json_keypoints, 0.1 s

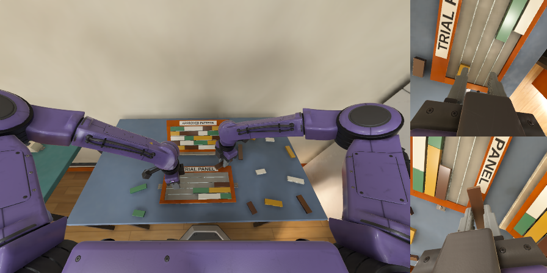R 442 -91 67, -8 0 -100, 84 53 -7, 22. L 345 127 67, -7 -1 -100, -98 -19 7, 40. Base. Head 0 52. Camera 126 0 666, 62 0 -79, 0 -100 0
{"right": {"points": [451.3, -90.1, 187.0, 423.8, -101.8, 68.9, 459.3, -79.4, 65.9]}, "left": {"points": [352.9, 128.6, 186.8, 315.2, 121.6, 69.2, 373.9, 133.0, 65.0]}, "base": [0.0, 0.0, 0.000], "head": [0.001, 0.902]}

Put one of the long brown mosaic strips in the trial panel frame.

{"right": {"points": [427.9, -22.5, 183.6, 399.1, -28.3, 66.0, 430.9, -16.9, 62.5]}, "left": {"points": [345.5, 202.0, 182.9, 311.4, 193.8, 64.3, 369.3, 208.8, 61.7]}}
